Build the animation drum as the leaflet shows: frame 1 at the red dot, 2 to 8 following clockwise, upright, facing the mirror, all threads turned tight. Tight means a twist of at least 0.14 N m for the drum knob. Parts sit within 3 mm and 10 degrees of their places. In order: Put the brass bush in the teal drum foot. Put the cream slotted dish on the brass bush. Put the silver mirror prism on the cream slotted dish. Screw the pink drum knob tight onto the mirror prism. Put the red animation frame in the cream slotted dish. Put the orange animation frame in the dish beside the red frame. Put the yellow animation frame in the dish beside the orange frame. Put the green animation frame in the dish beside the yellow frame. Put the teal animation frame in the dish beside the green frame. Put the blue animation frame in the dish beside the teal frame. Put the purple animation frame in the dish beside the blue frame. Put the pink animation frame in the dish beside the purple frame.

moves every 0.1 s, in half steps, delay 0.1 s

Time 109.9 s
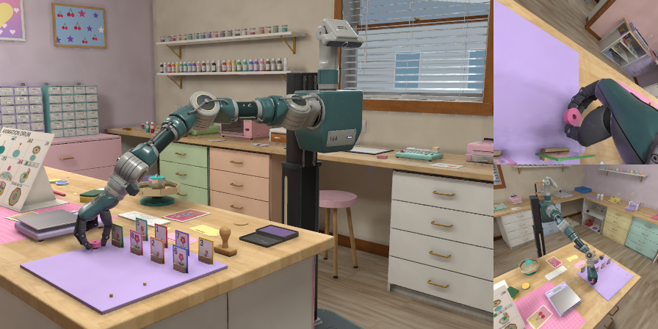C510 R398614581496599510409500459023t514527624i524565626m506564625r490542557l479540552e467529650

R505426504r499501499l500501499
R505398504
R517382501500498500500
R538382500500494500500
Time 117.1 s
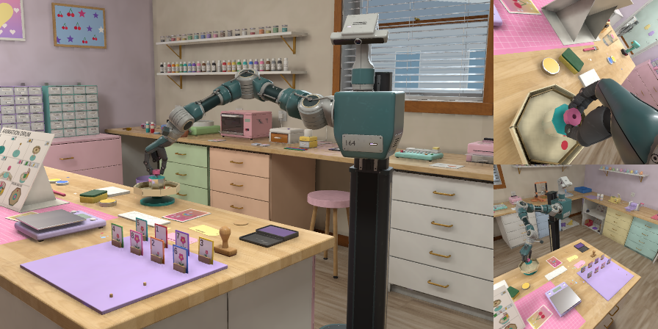C510 R417590720502600509404500527023t514527624i524565626m506564625r490543556l478542551e504509754

hold
hold
R503502499500520500500
R503502499500538500500
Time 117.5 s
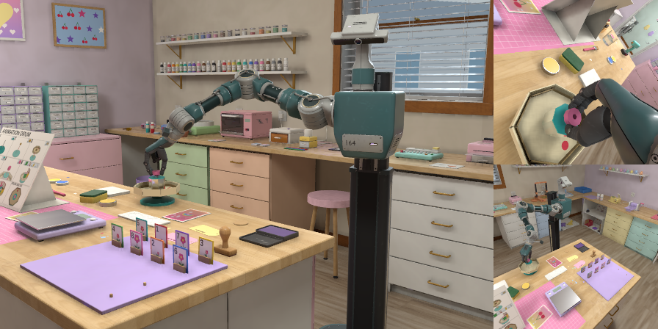C510 R417590720502600509404499528023t514527624i524565626m506564625r490543556l478542551e504509754

R501502498500548500500
R501502498501550498500
R501502498501550498500
R500502500500546500500
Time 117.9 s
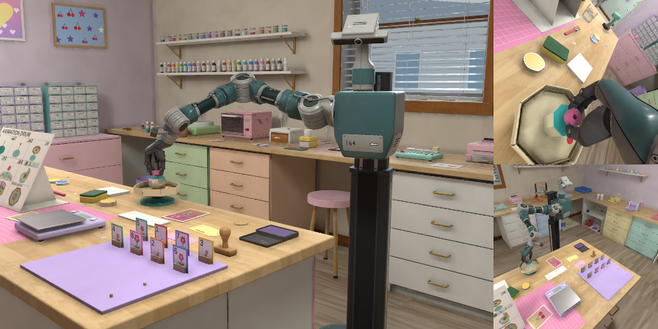C510 R417590720505600508419500558023t513527624i524565626m506564625r490543556l478542551e499512750

R503502499500530500500
Rt505515496
hold
hold
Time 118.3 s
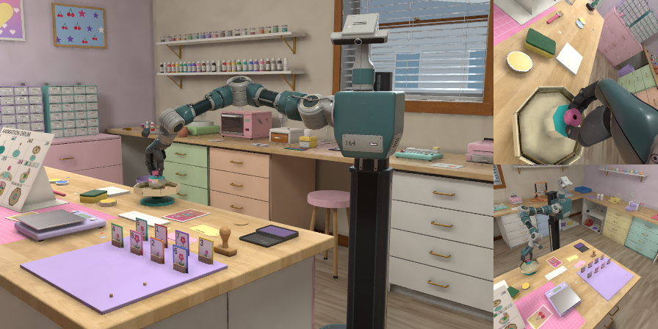C510 R417591720506600507430499571023t513526624i524564626m506564625r490543556l478542551e496516747

R506500501497500501500t502508498i499495498m500498499
R510498502494498504500t499500500i500499500m500501500
R513498510493496506500t499499500i500501500
R513498519495496506500t499498500i500501500m500501500
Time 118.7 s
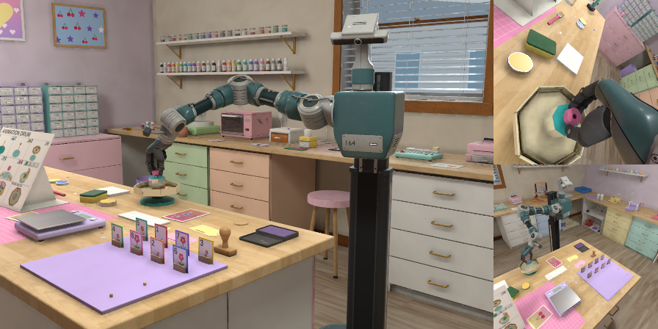C510 R417590720505600505430500571024t514526624i524566626m506565625r490543556l478542551e497515748

R511498529495496506500t499497500i499501500m500502500
R500498529493498506500t500497500i499502500m500503500
R469498490497498503500t501497500i500505499m500504500r500500503l501498502
R449498448499496502500t501499500m500504500r500499504l500499503
